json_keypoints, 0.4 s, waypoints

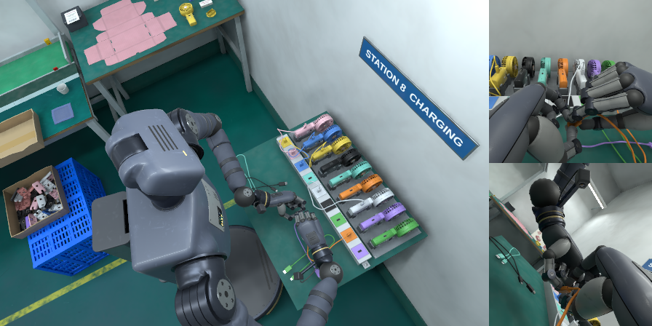R 366 7 112, 7 77 -63, -25 63 74, 5, tips 15 33 124, 16 61 125, 7 43 74, -10 40 66, -22 39 59. L 368 19 94, 39 -60 -70, -91 -39 -18, 1, tips 18 -35 106, 19 -57 108, 7 -45 63, -10 -43 56, -22 -42 51. Base. Camera 234 -307 1224, -1 47 -88, 96 -25 -14
{"right": {"points": [357.8, -85.6, 188.2, 369.5, -0.8, 103.2, 363.2, 14.7, 121.3], "thumb": [15.2, 32.7, 124.1], "index": [15.6, 61.3, 125.4], "middle": [6.5, 43.4, 74.2], "ring": [-9.8, 40.4, 65.9], "little": [-21.5, 39.2, 59.4]}, "left": {"points": [321.2, 90.9, 177.6, 358.6, 15.0, 91.9, 377.7, 23.1, 95.6], "thumb": [18.4, -34.6, 106.5], "index": [19.3, -57.1, 108.0], "middle": [6.5, -44.6, 62.9], "ring": [-10.3, -42.9, 56.1], "little": [-21.8, -41.6, 51.1]}, "base": [0.0, 0.0, 0.000]}

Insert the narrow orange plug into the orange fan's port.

{"right": {"points": [357.7, -85.6, 188.3, 368.8, 0.6, 105.0, 363.7, 13.2, 119.7], "thumb": [15.3, 38.9, 124.1], "index": [16.7, 53.4, 125.6], "middle": [6.5, 43.4, 73.9], "ring": [-9.8, 40.5, 65.8], "little": [-21.3, 39.2, 59.4]}, "left": {"points": [321.2, 90.8, 177.8, 359.0, 15.1, 92.1, 377.1, 22.8, 95.6], "thumb": [20.6, -49.9, 98.2], "index": [21.3, -42.7, 98.8], "middle": [6.5, -44.6, 62.8], "ring": [-10.7, -42.6, 55.6], "little": [-21.3, -41.5, 51.0]}}
